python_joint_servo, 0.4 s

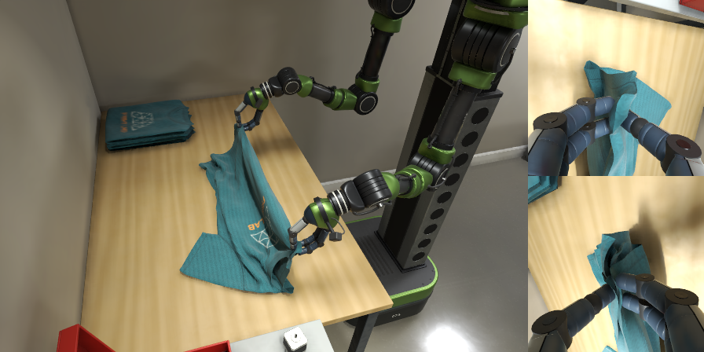R joints -5 1 117 -12 -49 -165, 616 -200 975, 50 0 -87, -86 13 -49, 1, tips 0 -8 145, 12 8 145, -12 11 147. L joints 26 6 111 34 -55 146, 614 392 973, 50 0 -87, 86 -7 50, 0, tips 0 9 145, 12 -9 146, -12 -8 145. Torso joints 639. Base. Camera 875 956 1716, -22 -74 -64, -96 28 1
right.servo_j([-0.080, 0.013, 2.049, -0.206, -0.859, -2.878])
right.gripper.move(0.001)
right.move_thumb(0.000, -0.008, 0.145)
right.move_index(0.012, 0.008, 0.145)
right.move_middle(-0.012, 0.011, 0.147)
left.servo_j([0.456, 0.105, 1.933, 0.592, -0.953, 2.542])
left.gripper.move(0.000)
left.move_thumb(0.000, 0.009, 0.145)
left.move_index(0.012, -0.009, 0.146)
left.move_middle(-0.012, -0.008, 0.145)
torso.move(0.639)
base.move(0.000, 0.000, 0.000)

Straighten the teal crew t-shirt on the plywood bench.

right.servo_j([-0.088, -0.114, 2.075, -0.236, -0.776, -2.845])
right.gripper.move(0.000)
right.move_thumb(0.000, 0.024, 0.123)
right.move_index(0.012, -0.015, 0.133)
right.move_middle(-0.012, -0.016, 0.133)
left.servo_j([0.499, -0.001, 1.953, 0.660, -0.923, 2.450])
left.move_thumb(0.000, -0.023, 0.124)
left.move_index(0.012, 0.017, 0.133)
left.move_middle(-0.012, 0.017, 0.133)
